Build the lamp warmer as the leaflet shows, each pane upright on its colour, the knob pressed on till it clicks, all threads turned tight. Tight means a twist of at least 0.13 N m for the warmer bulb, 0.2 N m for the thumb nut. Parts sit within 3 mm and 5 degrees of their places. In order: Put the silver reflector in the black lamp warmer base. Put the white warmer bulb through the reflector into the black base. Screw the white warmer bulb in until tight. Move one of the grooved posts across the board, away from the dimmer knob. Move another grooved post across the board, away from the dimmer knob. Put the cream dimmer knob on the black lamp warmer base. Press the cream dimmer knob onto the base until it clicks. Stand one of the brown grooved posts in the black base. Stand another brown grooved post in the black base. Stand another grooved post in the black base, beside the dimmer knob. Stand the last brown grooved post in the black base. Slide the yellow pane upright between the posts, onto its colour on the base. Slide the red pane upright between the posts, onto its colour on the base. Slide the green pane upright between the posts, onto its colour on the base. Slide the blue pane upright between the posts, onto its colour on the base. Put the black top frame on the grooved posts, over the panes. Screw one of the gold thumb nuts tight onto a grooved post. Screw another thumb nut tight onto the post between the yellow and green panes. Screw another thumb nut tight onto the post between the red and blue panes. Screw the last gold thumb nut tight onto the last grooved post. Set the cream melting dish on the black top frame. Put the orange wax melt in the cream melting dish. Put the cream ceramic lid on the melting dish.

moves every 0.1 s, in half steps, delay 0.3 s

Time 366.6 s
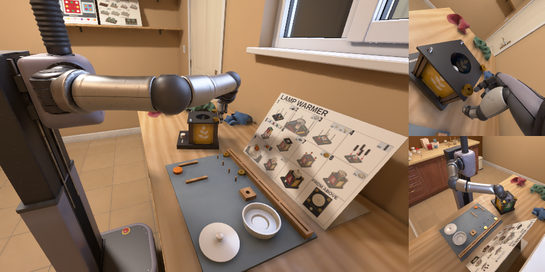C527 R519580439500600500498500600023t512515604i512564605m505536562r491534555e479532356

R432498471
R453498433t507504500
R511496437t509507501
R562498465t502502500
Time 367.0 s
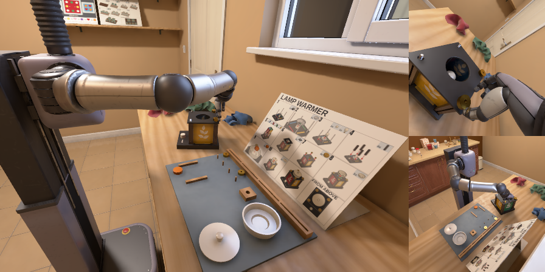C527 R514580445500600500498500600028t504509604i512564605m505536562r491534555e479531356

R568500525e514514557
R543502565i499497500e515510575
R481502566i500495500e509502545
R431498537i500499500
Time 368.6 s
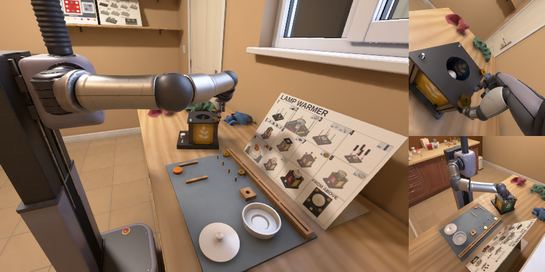C527 R514580445500600500498500600029t505509604i513564605m505536562r491534555e479530356

R568502525e514512557
R543502565e515508575
R479500568
R431498537
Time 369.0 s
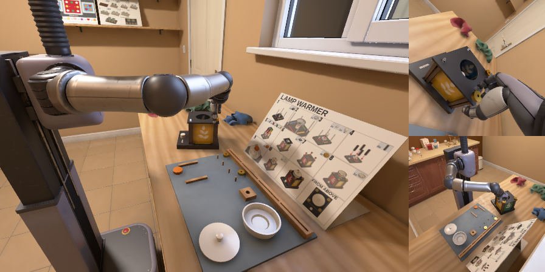C527 R515580437500600500498500600026t513515604i513569606m505536562r491534555e478531353

R426496479
R453496435
R513496437t507507500
R564500465t502502500
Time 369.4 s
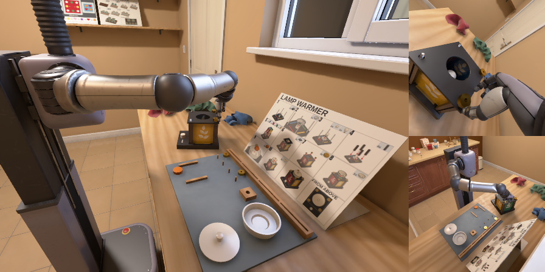C527 R514580445500600500498500600029t506509604i513564605m505536562r491534555e479530356

R568502525e514514557
R543502567t499500500e516508577
R479502568i499495500e509502545
R431498537i500499500e498488494
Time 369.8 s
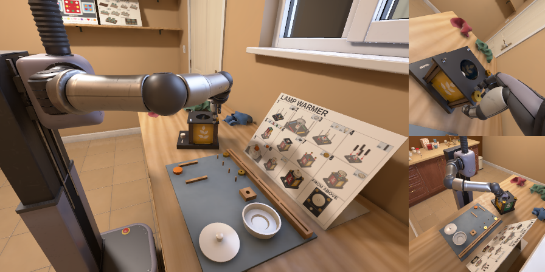C527 R515580437500600500498500600026t514515605i514569606m505536562r491534555e478530354

R426496477e488490443
R453496435
R513496437t507507500
R564500465t502502500
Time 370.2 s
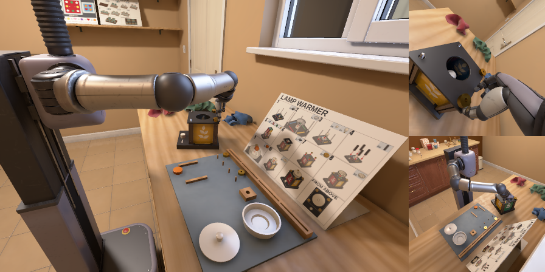C527 R514580445500600500498500600028t505509604i512564605m505536562r491534555e479530356

R566500525
R541502567
R481500568i499495500e509498547
R433498537i500499500e498490494
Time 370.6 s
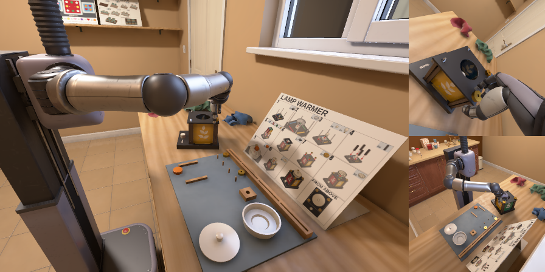C527 R515580437500600500498500600026t513515604i514570606m505536562r491534555e478531354

R428496479e488490445
R453496435e482498423
R513496437t507507500
R562498465t502502500
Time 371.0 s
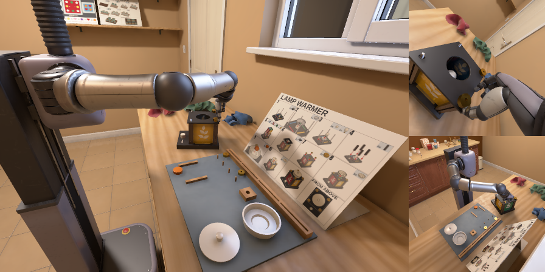C527 R514580445500600500498500600028t506509604i512564605m505536562r491534555e479530356

R566502525
R541502567t499500500
R481502568i499495500
R431498537
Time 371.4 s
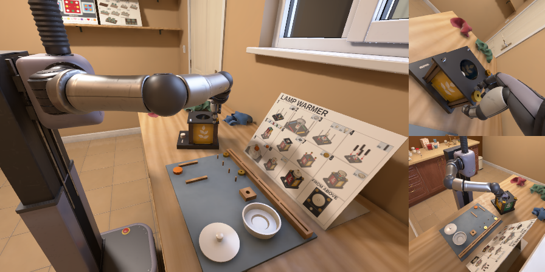C527 R515580437500600500498500600026t514515604i514570606m505536562r491534555e478531353

R428496477e488492443
R453496435
R513496437t507507500
R564498467t502502500
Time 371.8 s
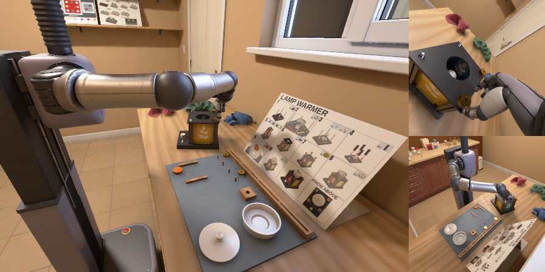C527 R514581445500600500498500600028t505509604i512564606m505536562r491534555e479529356

R566502525
R549502563
R517502541i500496499
R498498498
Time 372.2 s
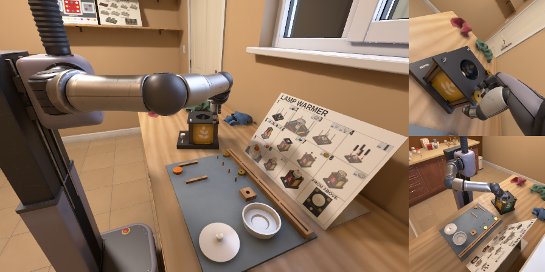C527 R515580437500600500498500600025t513515604i513569606m505536562r491534555e478530354

R492496471
hold
hold
hold
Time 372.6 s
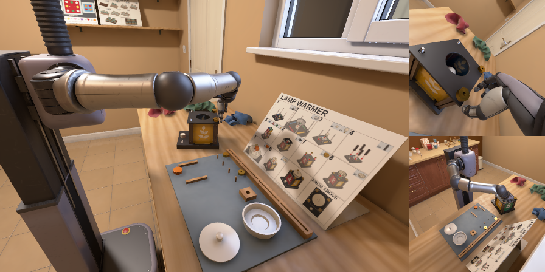C527 R519580442500600500498500600023t513515604i513563605m505536562r491534555e479530357

hold
hold
R500498526e504506522
R496498548e507508540
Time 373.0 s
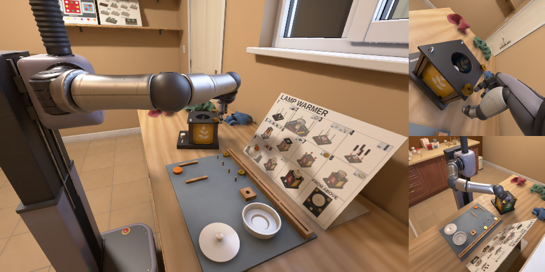C527 R519580439500600500498500600023t513515604i513563605m505536562r491534555e479530356

R464500551
R430500527
R430498473500500498500
R453498433
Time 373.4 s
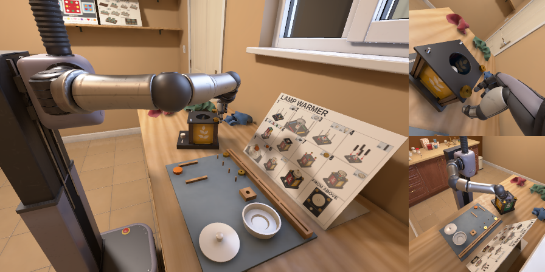C527 R519580443500600500498500600023t513515604i513564605m505536562r491534555e480531360

R511496435t508508500
R562498465t502503500
R568502525t500501500e514514557
R543502565t499499500e515510575
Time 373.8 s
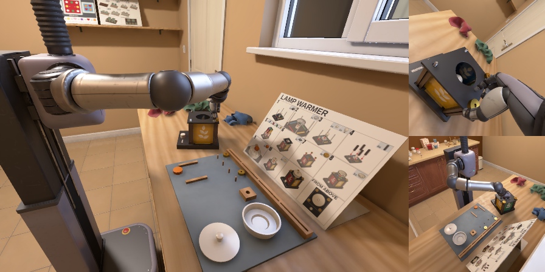C527 R510580439501600500498500600024t512513605i513564605m505536562r491534555e478529351

R481502566e509502545
R431498537
R426496479
R453496435t505503500
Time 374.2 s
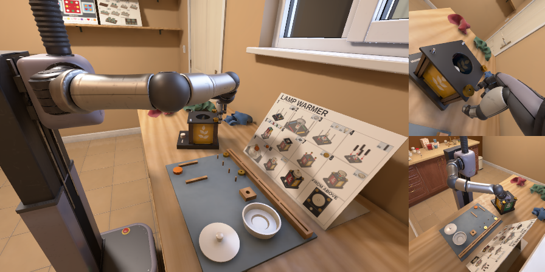C527 R519581442500600500498500600023t513515604i513564605m505536562r491534555e480530360

R513496437t507507500
R564498465t502503500
R568500525t500501500
R543502565i499496500e515510575
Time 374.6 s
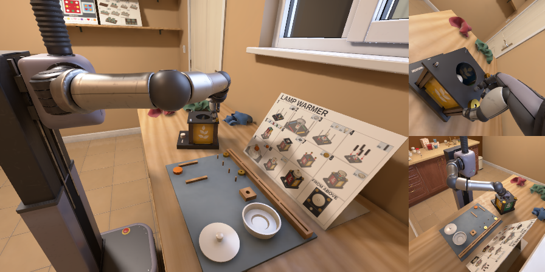C527 R510580439501600500498500600024t512513604i513564605m505536562r491534555e478529351

R479502568e509498547
R431498537e498490494
R426496479e488488445
R453496435e482498423
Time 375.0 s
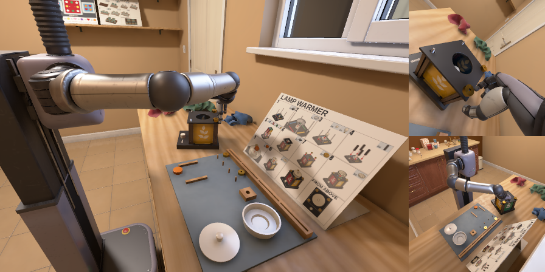C527 R519581442500600500498500600023t513515604i513564605m505536562r491534555e480530360

R513496437t508507500
R561500461t503502500
R558502504t501500500
R532502530
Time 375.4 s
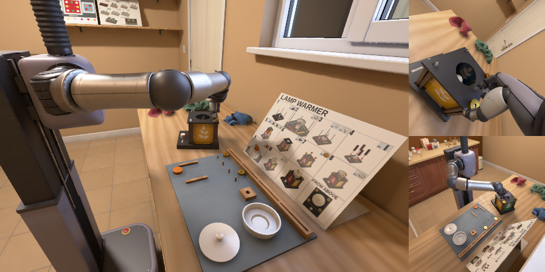C527 R510580439501600500498500600024t512514604i513564605m505536562r491534555e478529351

R494502532t499500500i499493499
R474498522500498500500i500498500
R473496510500488500500i500500501
R482496503500476500500i500501500
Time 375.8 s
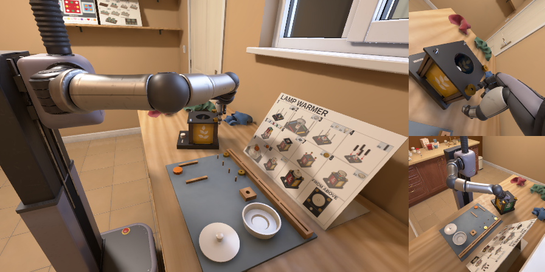C527 R518581439500600500498500600023t513515604i513564605m505536562r491534555e479530356

R492498503500476500500
hold
hold
hold
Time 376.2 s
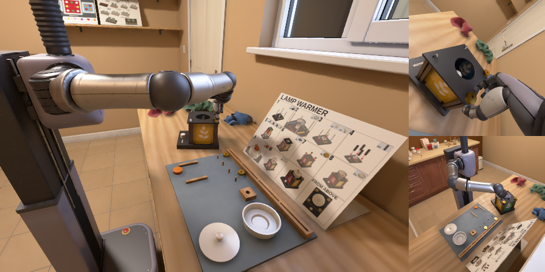C527 R514580441500600500491500600023t513515604i513564605m505536562r491534555e479530357

hold
R498498500
hold
hold
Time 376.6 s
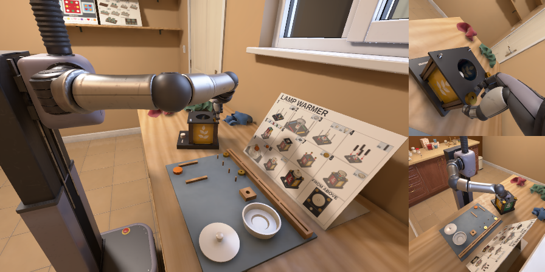C527 R514581441500600500486500599023t513515604i513564605m505536562r491534555e479531357

R498498500500504500500t500505500i500496500
R498500500500506500500
R498500500500508500500i500496500
R498500500500508498500t500504500i500496500
R498498502500510498500i500496500
R498498502500512500500t500503500i500496500
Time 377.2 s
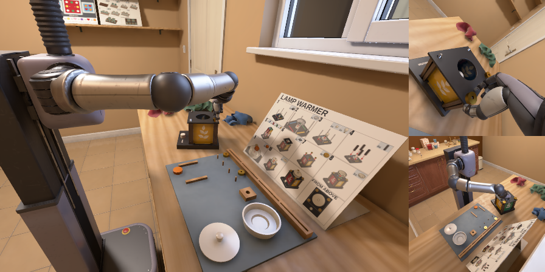C527 R514581441500600500488500599018t513518604i513561605m505536562r491534555e479530357

R498498502500522500500t500504500i500496500
R498498500500532500500t500504500i500496500e495488482
R496498500500542500500t500499500i500496500
R496498502500546500500t501506498i501494498
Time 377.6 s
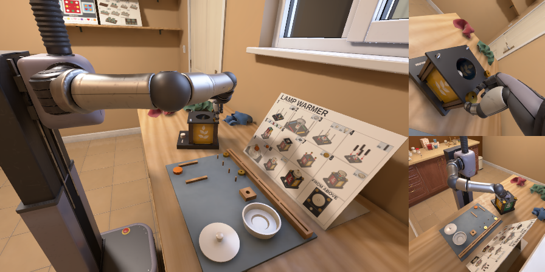C527 R515581441500600500494500600012t513521604i513557605m505536562r491534555e479529356

R496500502500548500500t502520493i503481493m500500498r500500498
R498498500500548500500t504532486i505471485m500500497
R498498500500548500500t505534484i506469484r500500497e494470494
R498498502500548498500m500500497
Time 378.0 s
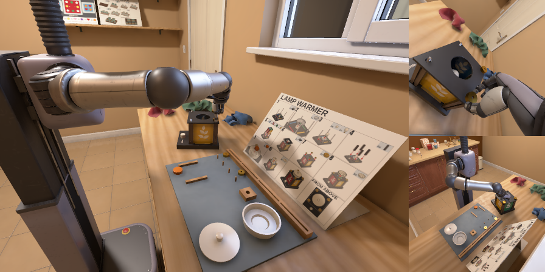C527 R514581441500600500516500599010t512523604i513554605m505536562r491534555e478526353

R498498502500550498500i505469483r500500498
R498498502500550498500t507533484m500500497r500500498
R500498502502550500500r500500498
R500498502502548500500e497478512
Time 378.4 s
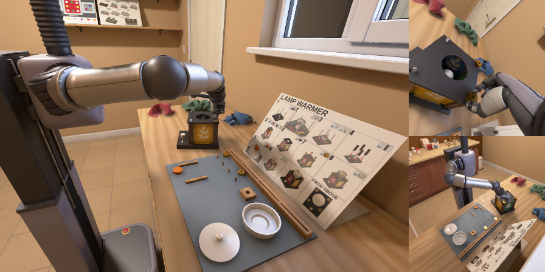C527 R514581441500600500541500591008t511524604i513554605m505536558r491534552e477520353

R498498502500548500500t508533484i505469484m500500497r500501498
R498498502500550500500
R498498500500550500500
R498498500500550500500m500501499r500501498
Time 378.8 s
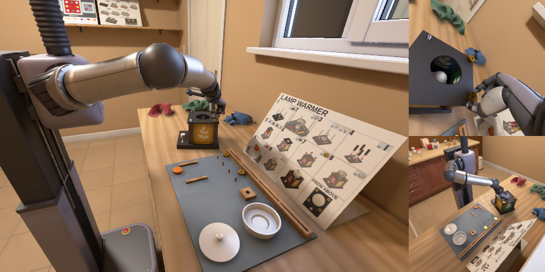C527 R514581441500600500564500577008t510524604i514553605m505536556r491534550e476516354

R498498500500550500500e504496524
R498498500500550500500
R498498500500550500500t509533484r500501499
R498498500500548498500
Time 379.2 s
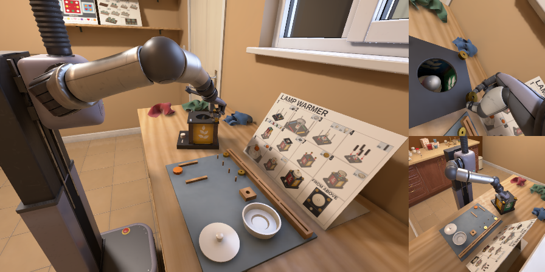C527 R514581441500600500582500557008t510524604i514553605m505537553r491535548e476514358

R498498500500548498500t511533484
R498498500500546498500
R498498500500540500500
R498498500500530500500t512534483i505470484
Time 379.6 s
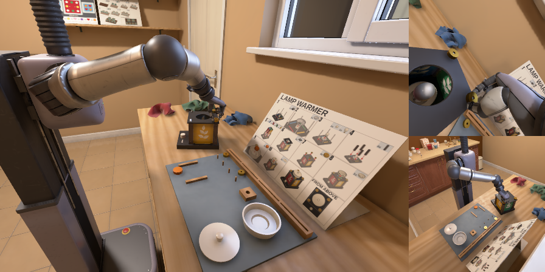C527 R514581441500600500594500533008t509525604i514553605m505537553r491536547e477513363

R498498500500522500500
R498498500500518500500
R498498500500518500500
R498498500498518500500
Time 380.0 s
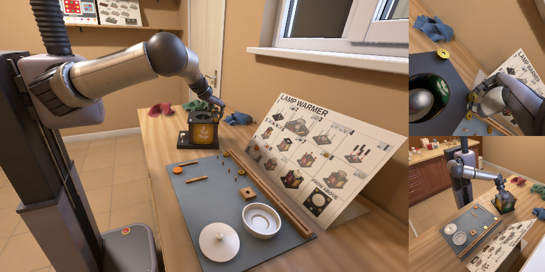C527 R514581441500600500599500513008t509524604i514553605m505537553r491536547e477512367

R498498500498518500500t514534482
R498498500500516500500
R498498500500518500500
R498498500500518500500
